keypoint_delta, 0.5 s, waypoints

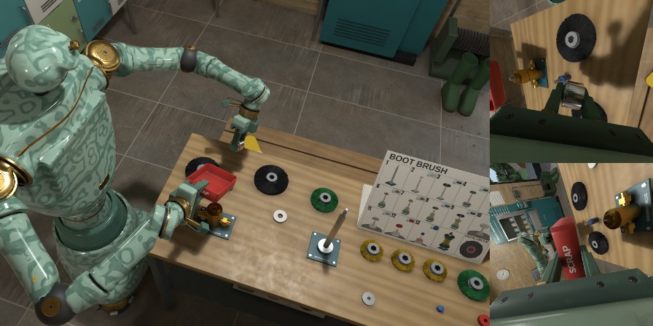R -65 968 585, 41 50 76, -24 87 -44, 34. L 35 1078 833, -27 86 -43, 48 51 71, 31. Base. Camera 1994, 5 82 58, 100 -6 0

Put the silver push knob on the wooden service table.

R509491478494506499500490508 L512541516520491472492516534 B500500500
